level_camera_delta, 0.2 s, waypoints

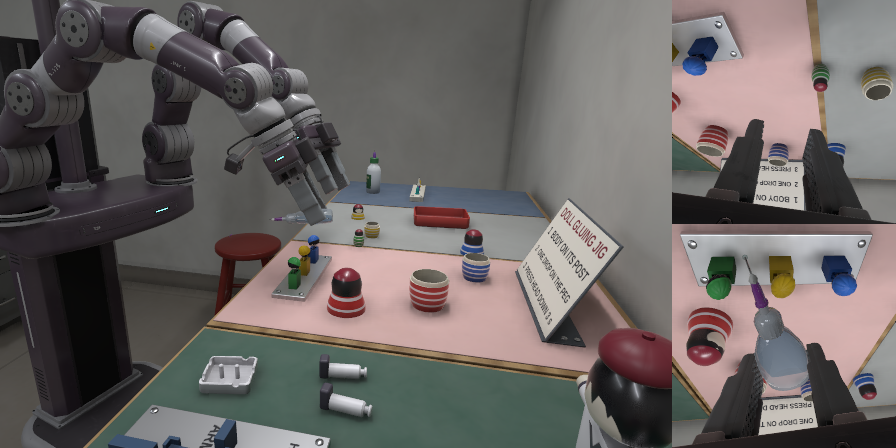R -30 201 706, 48 88 -2, 3 0 100, 38. L 2 190 868, 44 84 -32, 57 1 82, 34. Base. Camera 324, 0 30 95, 100 -1 0

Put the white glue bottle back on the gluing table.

R503504507500499500499 L500500500500500500500 B500500500
